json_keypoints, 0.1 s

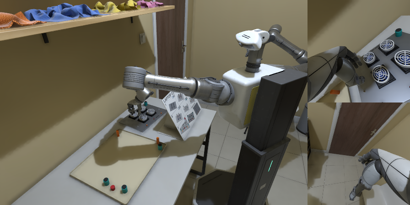R 427 -522 362, 0 0 -100, 100 0 0, 104, tips 9 -10 133, 25 112 135, 7 113 135, -11 113 131. L 548 479 91, 1 0 -100, -89 -45 -1, 36, tips 14 -24 134, 26 -77 136, 7 -77 135, -11 -43 71. Base. Camera -539 856 819, 78 -38 -49, -46 -89 -5
{"right": {"points": [427.0, -522.1, 481.9, 364.9, -521.9, 362.1, 488.6, -521.9, 361.8], "thumb": [8.8, -10.0, 133.1], "index": [24.9, 112.2, 134.9], "middle": [6.5, 112.7, 135.3], "ring": [-11.4, 113.1, 131.3]}, "left": {"points": [546.5, 479.4, 210.5, 522.9, 466.3, 90.2, 572.9, 491.8, 90.8], "thumb": [14.3, -24.5, 133.9], "index": [25.8, -76.7, 135.8], "middle": [7.1, -76.9, 135.5], "ring": [-10.7, -43.4, 71.3]}, "base": [0.0, 0.0, 0.000]}

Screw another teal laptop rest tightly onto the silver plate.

{"right": {"points": [427.1, -522.3, 482.0, 364.8, -522.2, 362.2, 488.5, -522.2, 361.8]}, "left": {"points": [509.8, 510.1, 209.7, 487.5, 493.6, 89.6, 532.8, 526.8, 89.7], "thumb": [14.1, -24.2, 134.4], "index": [26.0, -77.2, 135.8], "middle": [7.1, -77.2, 135.4], "ring": [-10.4, -43.2, 70.8]}, "base": [0.0, 0.1, 0.000]}
